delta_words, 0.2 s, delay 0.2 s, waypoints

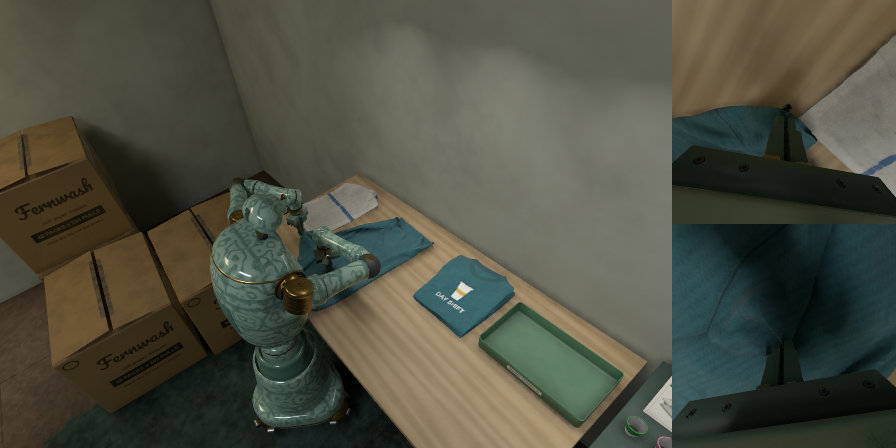R -235 1403 1248, 0 100 0, -96 0 -27, 3. L -368 1334 1451, -2 100 0, 53 1 85, 4. Base. Camera 1428, -10 67 74, 99 14 0

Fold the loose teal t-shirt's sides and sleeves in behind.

R right 0 tipaway 0 open 25 L right 0 tipaway 0 open 1 B500500500
